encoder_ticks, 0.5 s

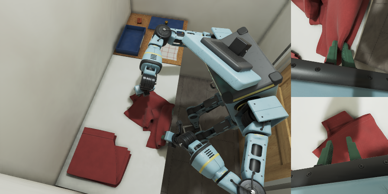R joints 134 15 -104 87 -88 93 -31, 553 -97 115, 11 -28 -95, -98 -19 -6, 33. L joints 118 63 -100 128 70 -49 -48, 471 186 46, 34 -42 -84, -79 35 -49, 12. Torso joints 359. Base. Camera 652 502 1059, -10 -51 -85, -98 19 0
3568,2222,864,3039,1041,3111,1696,33,3386,2767,905,3503,2849,1486,1507,12,359,0,0,2048

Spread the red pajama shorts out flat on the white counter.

3531,2228,846,2943,1013,3083,1520,33,3386,2767,905,3503,2850,1486,1507,6,359,0,0,2048
